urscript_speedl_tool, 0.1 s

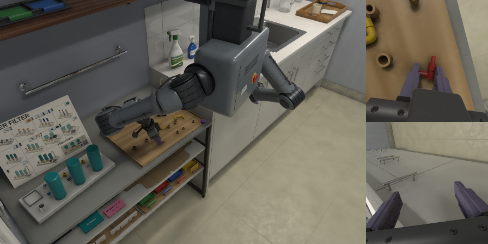R 485 1052 1494, 42 70 58, -37 71 -60, 94. L -137 1095 1123, 32 94 10, 31 0 -95, 28. Base. Camera 1118, 0 65 76, 100 0 0

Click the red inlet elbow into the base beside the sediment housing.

speedl(in_tool([0.000, 0.000, 0.000, 0.00, 0.00, 0.00]), a=5) # right
rq_move(0) # right
speedl(in_tool([0.010, -0.002, -0.123, 0.03, -0.08, 0.01]), a=5) # left
rq_move(255) # left
set_base([0.000, 0.000, 0.00])
